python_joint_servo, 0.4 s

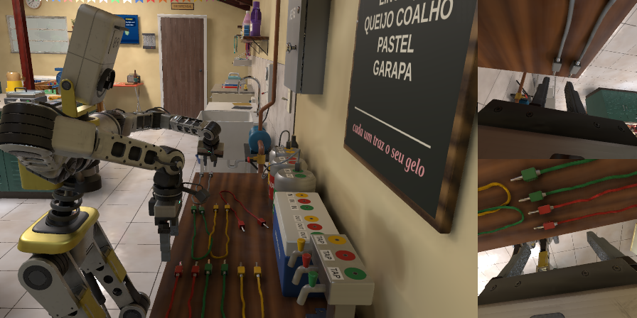R joints -30 121 24 126 108 -67 47, 344 -291 102, 0 0 -100, 0 -100 0, 110. L joints 74 73 -79 105 57 -107 -65, 394 481 66, -6 55 -83, -100 3 9, 31. Torso joints 410. Base. Camera 489 -1087 553, 2 96 -28, 100 -1 2
right.servo_j([-0.516, 2.118, 0.420, 2.193, 1.881, -1.177, 0.812])
right.gripper.move(0.110)
left.servo_j([1.286, 1.275, -1.379, 1.839, 0.996, -1.874, -1.130])
left.gripper.move(0.031)
torso.move(0.410)
base.move(0.000, 0.000, 0.000)

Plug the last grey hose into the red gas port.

left.servo_j([1.276, 1.253, -1.396, 1.827, 0.962, -1.881, -1.146])
